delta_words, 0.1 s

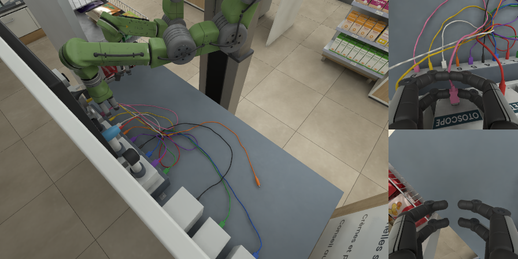R -341 750 801, 0 100 0, 21 0 -98, 15, tips 19 -16 130, 18 16 130, -18 16 131, -18 -16 131. L -320 656 482, 7 99 -7, 63 -10 -77, 0, tips 19 -2 128, 18 -12 128, -18 -12 129, -18 15 130. Base. Camera 821, 0 85 52, 100 -1 0

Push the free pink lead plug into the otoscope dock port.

R right 0 close 1t500500500i500500500m500500500r500499500 L left 4 up 1 near 3 tipaway 0t500485487i500522483m500528481r500471479 B500500500
